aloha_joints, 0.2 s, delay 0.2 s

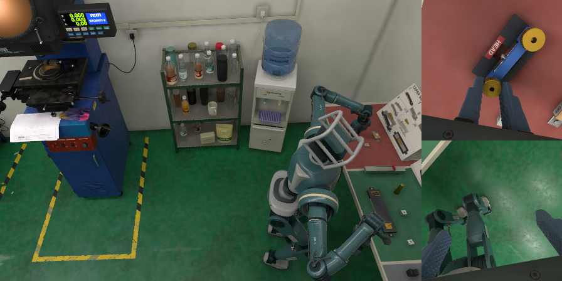R joints 13 93 25 135 -59 113 -116, 242 -333 212, 0 1 -100, -21 -98 -1, 110. L joints 51 102 -58 112 -86 82 132, 313 495 52, 0 1 -100, 87 50 0, 22. Torso joints 338. Base. Camera -226 -1044 1654, -18 61 -77, 97 24 -3
[0.885, 1.784, -1.005, 1.959, -1.493, 1.424, 2.302, 0.20, 0.224, 1.631, 0.433, 2.360, -1.023, 1.965, -2.016, 1.00, 0.338, 0.000, 0.000, 0.000]

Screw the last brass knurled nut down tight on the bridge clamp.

[0.865, 1.778, -0.998, 1.954, -1.499, 1.417, 1.464, 0.09, 0.220, 1.650, 0.434, 2.355, -1.015, 1.953, -2.021, 1.00, 0.337, 0.000, 0.000, 0.000]
